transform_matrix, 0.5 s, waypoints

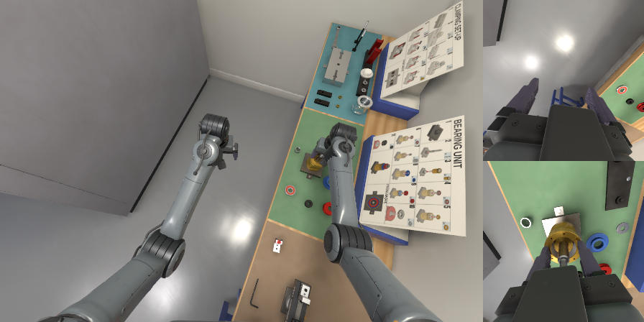R 559 -339 108, 0 0 -100, -34 -94 0, 55. L 513 83 217, 0 0 -100, 0 -100 0, 94. Base. Camera 216 1 928, 36 1 -93, 2 -100 0
right matrix: 0.941 -0.337 -0.001 0.559 -0.337 -0.941 0.003 -0.339 -0.002 -0.002 -1.000 0.108; gripper: 0.055
left matrix: 1.000 0.000 0.000 0.513 0.000 -1.000 0.000 0.083 0.000 0.000 -1.000 0.217; gripper: 0.094
base: 0.000 0.000 0.000

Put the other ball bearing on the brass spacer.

right matrix: 0.942 -0.337 -0.001 0.556 -0.337 -0.942 0.002 -0.336 -0.002 -0.002 -1.000 0.117; gripper: 0.064
